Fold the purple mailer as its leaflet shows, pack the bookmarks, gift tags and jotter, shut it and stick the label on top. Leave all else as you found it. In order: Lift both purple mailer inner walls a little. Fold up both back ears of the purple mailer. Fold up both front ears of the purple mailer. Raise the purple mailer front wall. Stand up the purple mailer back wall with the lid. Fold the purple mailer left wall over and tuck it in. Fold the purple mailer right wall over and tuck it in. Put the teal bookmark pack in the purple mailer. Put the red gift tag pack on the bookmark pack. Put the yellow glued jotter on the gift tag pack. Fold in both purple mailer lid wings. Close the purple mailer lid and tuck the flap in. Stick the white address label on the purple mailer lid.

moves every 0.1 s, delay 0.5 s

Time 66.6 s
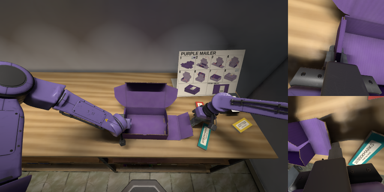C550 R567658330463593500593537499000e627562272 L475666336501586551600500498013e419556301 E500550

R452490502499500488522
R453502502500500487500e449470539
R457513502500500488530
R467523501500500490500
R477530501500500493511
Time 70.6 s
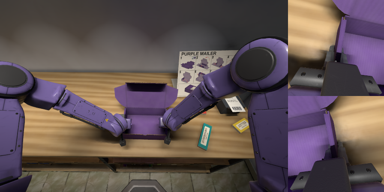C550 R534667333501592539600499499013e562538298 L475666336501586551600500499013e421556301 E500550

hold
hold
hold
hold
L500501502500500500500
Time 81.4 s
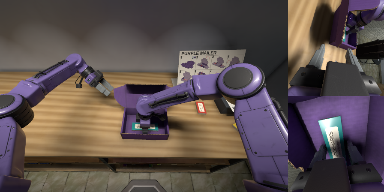C550 R504668329500600500501500600060e565560307 L457629362572562469499456410059e404580297 E500550

R552458489500504500500
R571474488500514500500
R580485488499525500504e563480465
R584493489499537500500e561485461
R584497491499544500505e556489459
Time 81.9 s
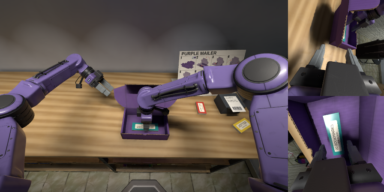C550 R507652328500600500501500600060e570551304 L457629362572562469499456410059e405580297 E500550

R581500499499547500500e547493461
R577503509499547500503e537498467
R571507528499545499500e523506483
R565510545499543499500e511511499
R560513557499542499500e501516513
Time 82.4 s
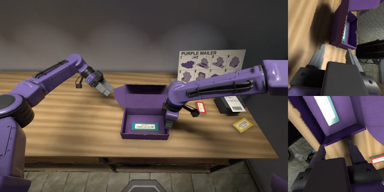C550 R537642325500600501532499595069e595540291 L456629362572562469499456410059e404580297 E500550

R559515562499541499500e495519520
R557516562500540499500e491523524
R555517560501538499500e489526526
R546521550501532499500e489529526
R535524538501524499500
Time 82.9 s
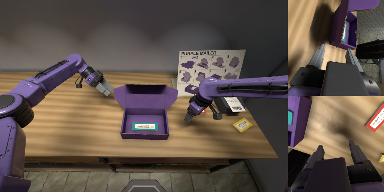C550 R568644335499600500584501554072e610540280 L456629362572562469499456410059e404580297 E500550

R521519522501514499500
hold
hold
hold
hold
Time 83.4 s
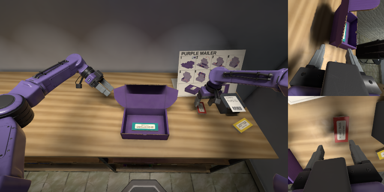C550 R590652359500600499600501502072e607550290 L456629362572563469499456410059e404580297 E500550

hold
hold
R500510501
R499520501
R499529501
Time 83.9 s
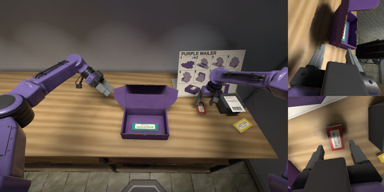C550 R594655363500600500600500494072e605555293 L457629362572562469499456410059e404580297 E500550

R499530501500501500496
R500527501
R500521500
R500512500
hold
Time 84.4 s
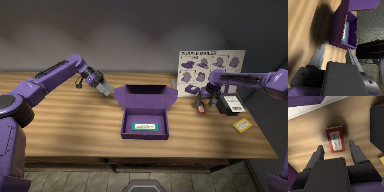C550 R593660364500600500600500494072e604557294 L457629362572562469499456410059e404580297 E500550

hold
R500500500500500500496
hold
hold
hold
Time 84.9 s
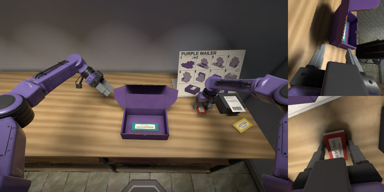C550 R593669364500600500600500493068e602563297 L457629362572562469499456410059e404580297 E500550

R500500500500500500472
hold
hold
hold
hold
hold
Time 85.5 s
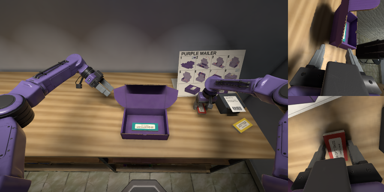C550 R593669364500600500600500493064e602563298 L457629362572562469499456410059e404580297 E500550

R498486497500497500500
R494472492500493500500e509480488
R482461479500483500500
R469459464500473500500
R457464451500462500500
R451469444499456500500e514468471
R447474440499452500500e512475474
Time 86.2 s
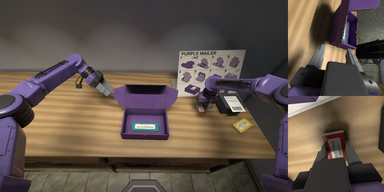C550 R593667363500600500600500495049e602563297 L456629361572562469499456410059e404580297 E500550

R446476439499452500500e510480477
R445478441499452500500e504483483
R443480447499453500500e497486491
R435486464499457500500e481491510
R427494482499462500500e465496527
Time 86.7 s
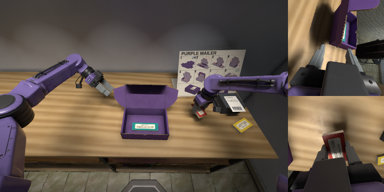C550 R578651346500600501591499541049e608547287 L457629362572562469499456410059e405580297 E500550

R420501497499466500500e452502539
R417504505499469500500e444507541
R415506508500473501500e440513539
R416507509500477501500e438517535
R422509509500485502500e440519528
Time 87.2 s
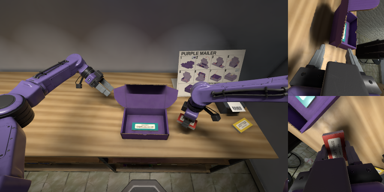C550 R553643325500600501545499589049e608540281 L456629362572562469499456410059e404580297 E500550

R432510509e446518521
R455508507e464513512
R477504504501499501500e482507506
hold
hold
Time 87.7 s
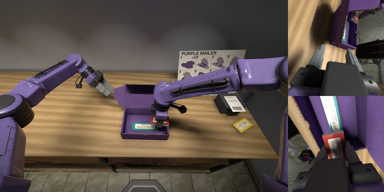C550 R519645327501600500506500600049e585542297 L457629362572562469499456410059e404580297 E500550

hold
R499500500
hold
R499500500
R499500500
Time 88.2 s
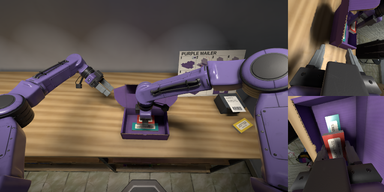C550 R504648329500600500501500600049e570547302 L457629362572562469499456410059e404580297 E500550

hold
R499500500
hold
hold
hold
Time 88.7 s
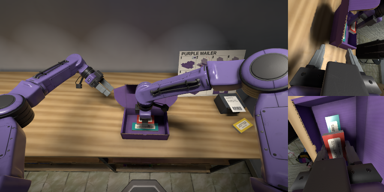C550 R504648329500600500501500600049e570548302 L457629362572562469499456410059e404580297 E500550

R501512499
R502526499
R502538499
R501541500
R500534500e494520507
R500523500
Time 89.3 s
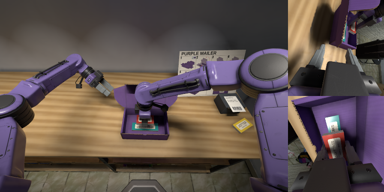C550 R504648329500600500501500600049e570548303 L457629362572562469499456410059e404580297 E500550

R500512499
R500505499500500500515
hold
hold
hold
